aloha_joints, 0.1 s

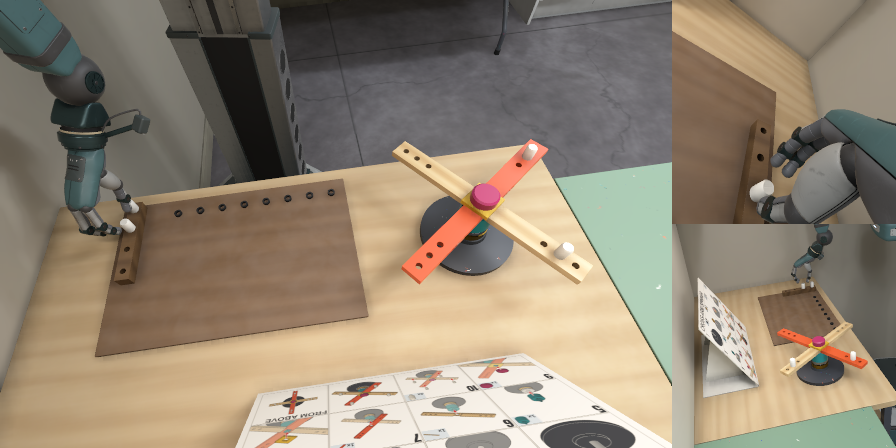R joints 11 61 128 -46 0, 468 -63 72, 0 0 -100, 98 -19 0, 32, tips 15 23 124, 24 70 126, 6 70 125. Torso joints 820. Base. Camera 774 392 605, -51 -9 -86, -9 99 -5
[0.189, 1.064, 2.229, -0.800, 0.004, 0.33, 0.015, 0.023, 0.124, 0.024, 0.070, 0.126, 0.006, 0.070, 0.125, 0.820, 0.000, 0.000, 0.000]

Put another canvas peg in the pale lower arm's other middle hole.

[0.188, 1.119, 2.195, -0.822, 0.004, 0.33, 0.015, 0.023, 0.124, 0.024, 0.070, 0.126, 0.006, 0.070, 0.125, 0.820, 0.000, 0.000, 0.000]
